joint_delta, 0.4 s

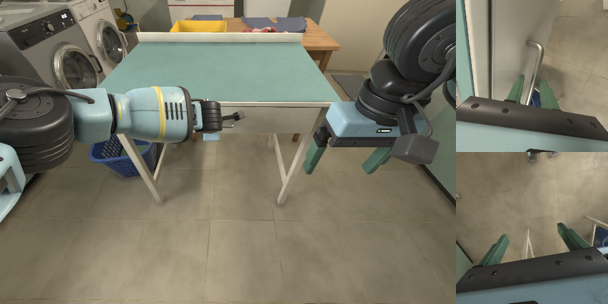R joints 135 49 -81 120 -77 100 -107, 444 -202 883, 0 0 -100, 0 100 0, 100. L joints 130 6 -121 66 56 -47 -5, 753 48 716, 70 -1 -72, -72 1 -70, 32. Torso joints 252. Base. Head 0 48. Camera 239 0 1150, 67 0 -74, 0 -100 0

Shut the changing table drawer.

L533514487559500484534500 B500500500
